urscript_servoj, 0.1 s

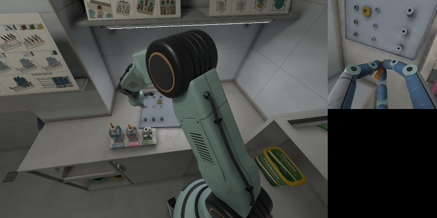R joints -19 31 98 -36 33 -94, 582 127 1001, 38 -18 -91, -70 59 -41, 5, tips 0 -10 146, 9 5 146, -9 5 146. Torso joints 312. Base. Camera 41 181 1561, 61 -24 -76, -37 -93 0
servoj([-0.3352, 0.5459, 1.7089, -0.6245, 0.5718, -1.6413])
rq_move(247)
set_thumb([0.000, -0.010, 0.146])
set_index([0.009, 0.005, 0.146])
set_middle([-0.009, 0.005, 0.146])
set_torso([0.312])
set_base([0.000, 0.000, 0.0000])

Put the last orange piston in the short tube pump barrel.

servoj([-0.3869, 0.4227, 1.9147, -0.6602, 0.5435, -1.5516])
rq_move(255)
set_thumb([0.000, -0.004, 0.143])
set_index([-0.002, 0.001, 0.140])
set_middle([0.002, -0.001, 0.139])
set_base([0.000, 0.000, 0.0001])
